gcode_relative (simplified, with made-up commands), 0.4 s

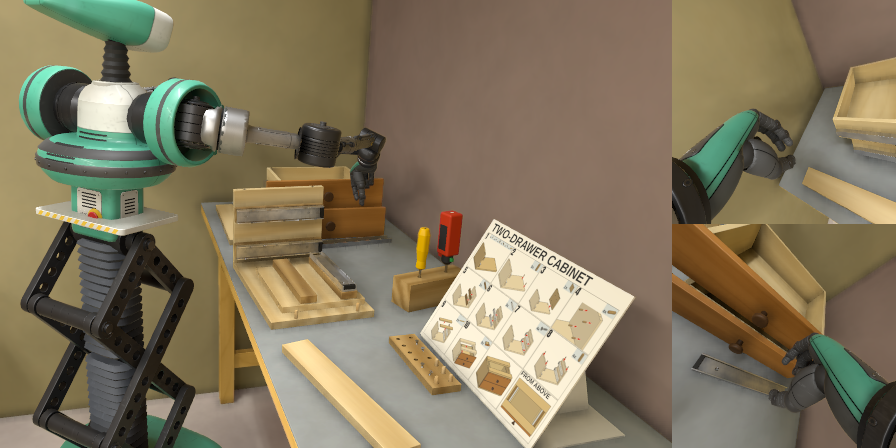R 621 -365 148, 4 -9 -100, 75 66 -3, 28, tips 15 17 125, 15 76 125, 7 44 74, -10 40 66, -21 39 60. L 598 152 277, 26 -18 -95, -97 0 -26, 12, tips 16 -33 125, 24 -61 125, 7 -60 125, -10 -40 66, -21 -39 60. Base. Camera -1083 -1155 646, 85 43 -30, 47 -88 5

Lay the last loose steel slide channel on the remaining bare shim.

T1 G91 G1 X-0.9 Y0.8 Z-84.4 A-3.1 B-4.5 C7.8 S28.4
T2 G91 G1 X0.0 Y0.0 Z0.0 A0.0 B0.0 C0.0 S12.6
